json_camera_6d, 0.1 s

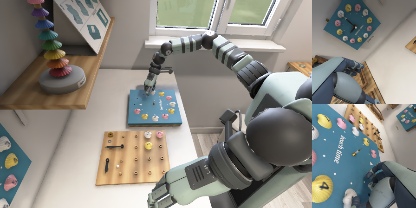R -31 -62 998, -7 74 67, -47 56 -68, 29, tips 13 10 91, 13 68 91, 5 36 62, -8 34 55. L 43 169 322, -6 74 67, 98 -8 18, 81, tips 13 10 103, 18 -89 104, 3 -89 105, -11 -90 102. Base. Camera 672, 7 -74 -67
{"right": {"position": [-0.031, -0.062, 0.998], "rotation": [0.881, 0.359, -0.309, -0.469, 0.565, -0.679], "gripper": 0.029, "thumb": [0.013, 0.010, 0.091], "index": [0.013, 0.068, 0.091], "middle": [0.005, 0.036, 0.062], "ring": [-0.008, 0.034, 0.055]}, "left": {"position": [0.043, 0.169, 0.322], "rotation": [-0.191, -0.668, 0.719, 0.979, -0.082, 0.184], "gripper": 0.081, "thumb": [0.013, 0.010, 0.103], "index": [0.018, -0.089, 0.104], "middle": [0.003, -0.089, 0.105], "ring": [-0.011, -0.090, 0.102]}, "base": [0.000, 0.000, 0.000]}

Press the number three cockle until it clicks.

{"right": {"position": [-0.029, -0.054, 1.006], "rotation": [0.881, 0.359, -0.309, -0.469, 0.564, -0.680], "gripper": 0.029, "thumb": [0.013, 0.011, 0.091], "index": [0.013, 0.069, 0.091], "middle": [0.005, 0.036, 0.062], "ring": [-0.008, 0.034, 0.055]}, "left": {"position": [0.043, 0.169, 0.322], "rotation": [-0.191, -0.669, 0.718, 0.980, -0.082, 0.184], "gripper": 0.081, "thumb": [0.013, 0.010, 0.103], "index": [0.018, -0.089, 0.104], "middle": [0.003, -0.089, 0.105], "ring": [-0.011, -0.090, 0.102]}, "base": [0.000, 0.000, 0.000]}
